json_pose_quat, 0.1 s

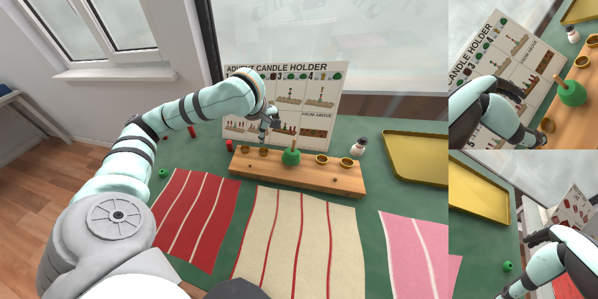R 611 -400 162, 0 0 -100, 97 -26 0, 81, tips 13 -10 103, 18 89 104, 3 90 105. L 518 249 170, 0 0 -100, -100 -6 0, 59, tips 13 -3 104, 18 -75 105, 4 -76 105. Base. Head 42 36. Camera 184 59 510, 44 54 -72, 65 -74 -16
{"right": {"position": [0.611, -0.400, 0.162], "rotation": [0.001, 0.794, 0.608, 0.000], "gripper": 0.081, "thumb": [0.013, -0.010, 0.103], "index": [0.018, 0.089, 0.104], "middle": [0.003, 0.090, 0.105]}, "left": {"position": [0.518, 0.249, 0.170], "rotation": [0.001, -0.728, 0.685, -0.001], "gripper": 0.059, "thumb": [0.013, -0.003, 0.104], "index": [0.018, -0.075, 0.105], "middle": [0.004, -0.076, 0.105]}, "base": [0.000, 0.000, 0.000], "head": [0.732, 0.630]}

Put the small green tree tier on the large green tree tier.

{"right": {"position": [0.610, -0.400, 0.161], "rotation": [0.002, 0.794, 0.608, 0.000]}, "left": {"position": [0.494, 0.287, 0.161], "rotation": [-0.002, -0.735, 0.678, 0.003], "gripper": 0.058, "index": [0.018, -0.074, 0.105], "middle": [0.004, -0.075, 0.105]}}
